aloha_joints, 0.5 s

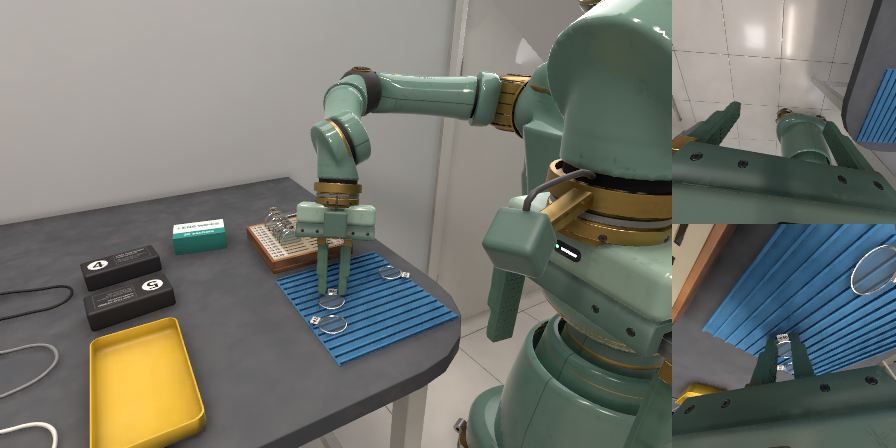R joints 113 28 -99 97 112 -75 21, 588 -51 20, 16 28 -95, -93 37 -5, 18. L joints 133 54 -101 103 145 -117 88, 532 281 136, 0 0 -100, 0 -100 0, 110. Torso joints 155. Camera 752 435 358, -30 -86 -42, -94 33 -1
[2.316, 0.944, -1.769, 1.806, 2.533, -2.042, 1.534, 1.00, 1.977, 0.492, -1.733, 1.689, 1.952, -1.316, 0.373, 0.17, 0.155]

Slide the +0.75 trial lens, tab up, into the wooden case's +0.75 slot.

[2.316, 0.944, -1.769, 1.806, 2.533, -2.042, 1.534, 1.00, 1.922, 0.393, -1.548, 1.397, 2.305, -1.578, -0.328, 0.20, 0.155]
